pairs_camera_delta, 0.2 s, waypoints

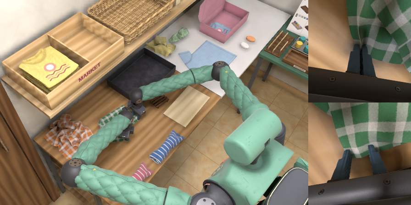R -111 84 2018, -6 58 81, -72 -59 37, 33. L -164 211 1921, -4 61 79, 15 -78 60, 2. Base. Camera 2474, 4 -61 -80

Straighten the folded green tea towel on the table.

R: position x=-1 y=+1 z=+4 rotation rx=+0.3 ry=+0.6 rz=+0.2 grip=-5 | L: position x=+0 y=+2 z=+3 rotation rx=+0.0 ry=+0.1 rz=-0.1 grip=-2 | base forward=+0 left=+0 turn_left=+0.0
